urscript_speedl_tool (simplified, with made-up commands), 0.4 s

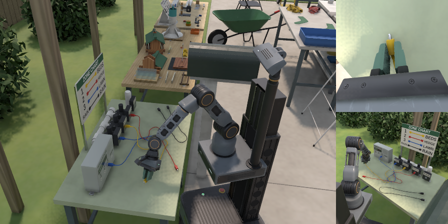R -87 1182 1144, -21 89 -42, -86 4 52, 13. Base. Camera 2061, 1 56 83, 100 -2 0

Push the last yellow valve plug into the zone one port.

speedl(in_tool([0.084, 0.036, -0.034, -0.14, 0.05, 0.70]), a=5)
rq_move(255)
set_base([0.000, 0.000, 0.000])
